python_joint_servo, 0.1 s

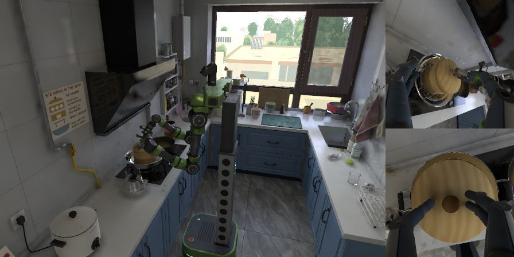R joints -20 22 107 26 -89 119, 618 -3 482, 39 -4 -92, -15 -99 -2, 58, tips 0 -38 145, 12 37 147, -12 37 147. L joints 24 0 128 91 -79 93, 546 195 598, 74 -51 -43, -7 -70 71, 120, tips 0 69 146, 12 -68 147, -12 -68 147. Torso joints 716. Base. Camera -325 1821 1437, 25 -89 -38, -96 -27 0
right.servo_j([-0.344, 0.379, 1.866, 0.451, -1.552, 2.076])
right.gripper.move(0.058)
right.move_thumb(0.000, -0.038, 0.145)
right.move_index(0.012, 0.037, 0.147)
right.move_middle(-0.012, 0.037, 0.147)
left.servo_j([0.426, 0.005, 2.231, 1.594, -1.387, 1.631])
left.gripper.move(0.120)
left.move_thumb(0.000, 0.069, 0.146)
left.move_index(0.012, -0.068, 0.147)
left.move_middle(-0.012, -0.068, 0.147)
torso.move(0.716)
base.move(0.000, 0.000, 0.000)

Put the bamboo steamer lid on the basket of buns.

right.servo_j([-0.346, 0.382, 1.909, 0.449, -1.594, 2.098])
right.move_thumb(0.000, -0.037, 0.145)
left.servo_j([0.426, 0.005, 2.232, 1.593, -1.387, 1.630])
